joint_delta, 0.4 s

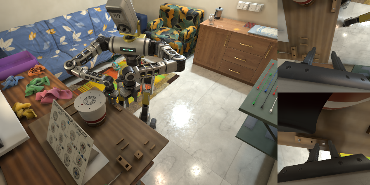R joints 74 34 -102 119 -112 79 -84, 320 -90 43, 0 0 -100, -13 -99 0, 30. L joints 101 30 -94 88 -80 92 113, 480 120 244, 0 0 -100, -82 58 0, 51. Torso joints 397. Base. Camera 1123 347 927, -72 -20 -67, -24 97 -3

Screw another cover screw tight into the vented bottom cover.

R495499497496494496499500 B500500500
